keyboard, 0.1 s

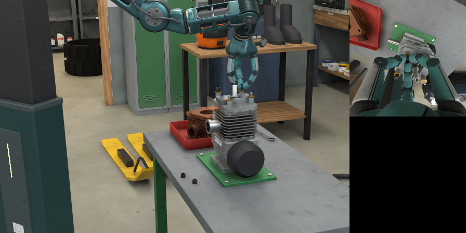R 197 402 1611, 0 100 0, 9 0 -100, 8, tips 0 -13 152, 10 6 152, -10 6 152. Base. Camera 664, -1 30 95, 100 3 0

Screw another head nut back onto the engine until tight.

> f1 s1 e12 x8
